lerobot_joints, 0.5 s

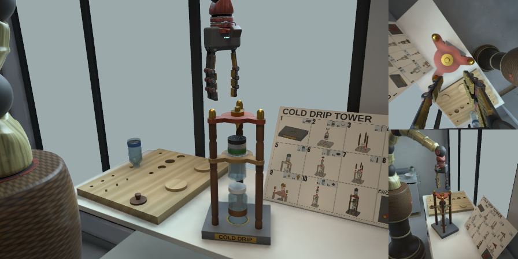R joints 27 13 23 80 0 64 -97, 578 -278 1226, 0 0 -100, -94 33 0, 56. Torso joints 342. Base. Camera -122 -916 1403, 64 71 -29, 73 -68 -4
{"j1.pos": 26.9, "j2.pos": 13.3, "j3.pos": 22.6, "j4.pos": 79.6, "j5.pos": 0.0, "j6.pos": 64.0, "j7.pos": -97.5, "grip.pos": 42, "t1.pos": 341.7, "forward.pos": 0.0, "left.pos": 0.0, "turn_left.pos": 0.0}

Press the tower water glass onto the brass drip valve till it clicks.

{"j1.pos": 16.0, "j2.pos": 7.9, "j3.pos": 25.3, "j4.pos": 86.6, "j5.pos": 0.2, "j6.pos": 60.0, "j7.pos": -86.7, "grip.pos": 62, "t1.pos": 341.7, "forward.pos": 0.2, "left.pos": 0.0, "turn_left.pos": 0.0}
